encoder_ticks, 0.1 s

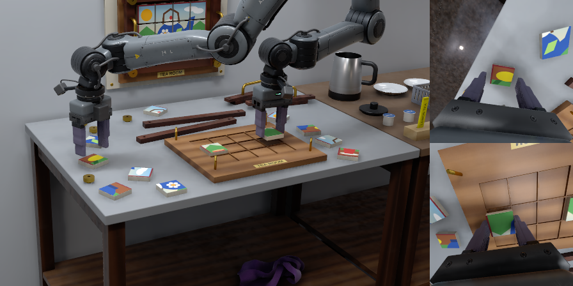R joints -6 16 -66 107 24 -90 83, 183 5 48, 0 0 -100, 63 77 0, 52. L joints 27 -5 8 56 49 -80 109, 545 304 46, 0 0 -100, -29 -96 0, 64. Torso joints 537. Base. Camera -296 1715 707, 32 -87 -37, -93 -36 3
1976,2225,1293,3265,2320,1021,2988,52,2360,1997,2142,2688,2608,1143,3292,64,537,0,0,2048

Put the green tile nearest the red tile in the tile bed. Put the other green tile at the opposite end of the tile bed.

1976,2225,1294,3265,2319,1020,2988,42,2364,1989,2164,2667,2587,1171,3298,64,537,0,0,2048
